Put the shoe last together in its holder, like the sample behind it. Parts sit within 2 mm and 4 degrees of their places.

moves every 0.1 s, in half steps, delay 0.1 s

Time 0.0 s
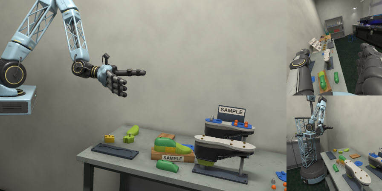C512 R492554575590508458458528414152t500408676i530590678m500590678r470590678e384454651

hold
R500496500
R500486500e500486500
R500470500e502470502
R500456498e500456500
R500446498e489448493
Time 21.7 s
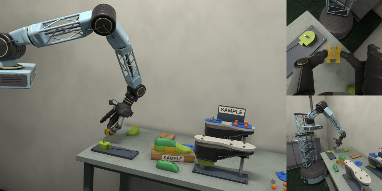C512 R463637646453587483460496592034t500469675i530608670m500527677r470606671e453487598

R503480472498438502500
R503486472500436500500
R503488470500436500500i500497502r500498500e491478517
R503490470498436500500
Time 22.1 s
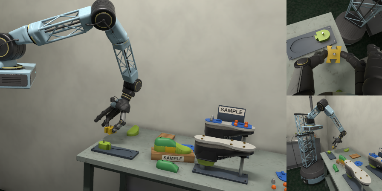C512 R464633640465587465425496566034t500469675i530606671m500527677r470599675e452482603

R503492470498436500500i500497502r500498501
R503492470500436500500i500499500r500497501
R501490470500436500500
R501492468500436500500
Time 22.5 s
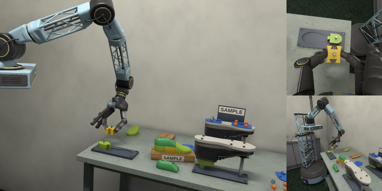C512 R465631634484587453404496526034t500469675i530603673m500527677r470597675e449476606

R503492470500436500500i500497501
R501492470500436500500i500496502
R501490468500436500500i500495502e481466494
R501490466500438500500i500495502e481468488
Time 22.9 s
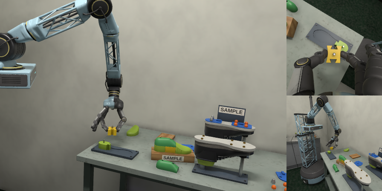C512 R466630627506587451402496481034t500469675i530601674m500527677r470594676e446469607

R503492466500438500500e480466482
R503494468500436500500i500497501e482470478
R503496466500436500500e483476469
R503498466500436500500e486482459
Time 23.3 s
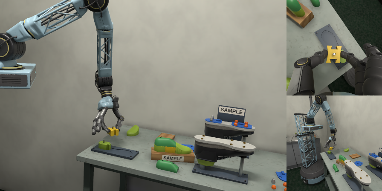C512 R467628621527587458420496440034t500469675i530596676m500527677r470594676e442462604

R503508466500440500500
R502518472502446500500
R502528478502460500500
R501534486500472500500
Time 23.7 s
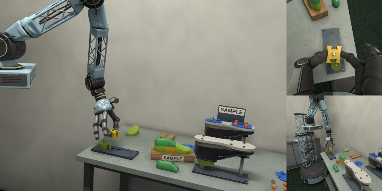C512 R468630614542587473452496412034t500469675i530595676m500527677r470594676e440461595

R501534492500486498500
R502526496
R500516500
R500506500
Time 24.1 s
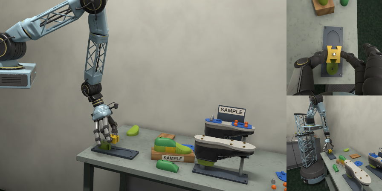C512 R468636612546587479464497407034t500470675i530595676m500527677r470594676e443467590

hold
hold
R500500500
hold
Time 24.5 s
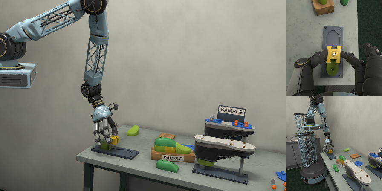C512 R468637612546586479464497407034t500470675i530595676m500527677r470594676e444468590

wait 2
R500500500
R500504500502500500500
R498508500504500500500
R498508498
R500508498
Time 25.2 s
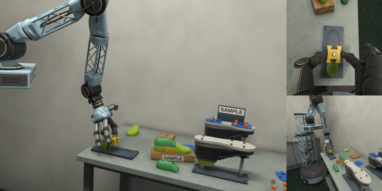C512 R468638612546587480464498407034t500470675i530595676m500527677r470594676e444469588

R500510500
R500512500
R500510500
R500510500
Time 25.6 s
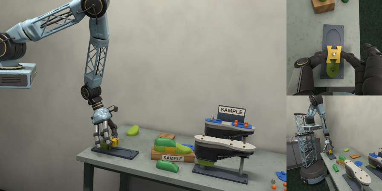C512 R468640612546587481464498407034t500470675i530595676m500527677r470594676e445471588

R500510500
R500512500
R500510500
R500510500
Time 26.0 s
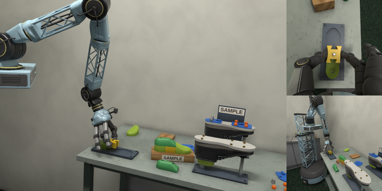C512 R468642612546587481464498407034t500470675i530595676m500527677r470594676e446474588

R500510500
R498512500
R498510500
R500510500
